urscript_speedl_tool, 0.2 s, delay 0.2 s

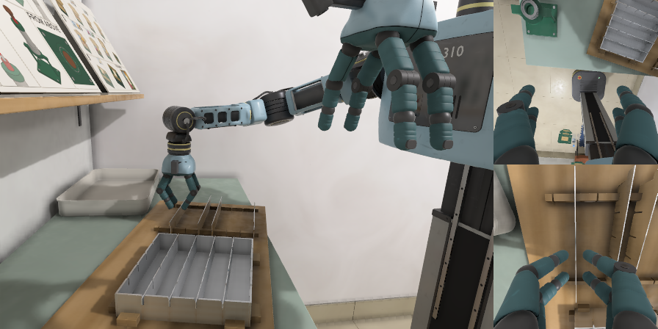R -168 288 761, 0 100 0, 100 0 -3, 19, tips 19 -17 131, 19 18 131, -19 18 131, -19 -18 131. L 133 24 313, 0 100 0, -25 0 97, 112, tips 19 66 131, 19 -66 131, -19 -66 131, -19 66 131. Base. Camera 354, 1 22 97, 100 -5 0

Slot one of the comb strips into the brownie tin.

speedl(in_tool([0.001, 0.001, 0.050, 0.00, 0.00, 0.00]), a=5) # right
rq_move(230) # right
set_thumb([0.000, 0.021, 0.000]) # right
set_index([0.000, -0.027, -0.001]) # right
set_middle([0.000, -0.025, 0.000]) # right
set_ring([0.000, 0.021, 0.000]) # right
speedl(in_tool([0.000, 0.000, 0.000, 0.00, 0.00, 0.00]), a=5) # left
rq_move(0) # left
set_thumb([0.000, 0.000, 0.000]) # left
set_index([0.000, 0.000, 0.000]) # left
set_middle([0.000, 0.000, 0.000]) # left
set_ring([0.000, 0.000, 0.000]) # left
set_base([0.000, 0.000, 0.00])
